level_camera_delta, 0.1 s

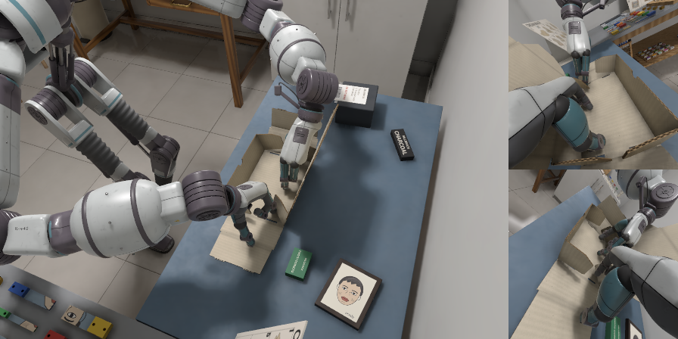R -51 847 510, 25 95 -20, 52 4 85, 59, tips 21 4 153, 21 112 155, 9 54 93. L 28 859 677, -11 99 3, 28 0 96, 42, tips 23 -15 153, 21 -101 154, 9 -54 93. Base. Camera 881, -6 78 63, 100 8 0

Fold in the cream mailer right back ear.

R520504509494495496501t500500500i500501500m500500500 L500522500501499501485t503491500i499500500m500500500 B500500500
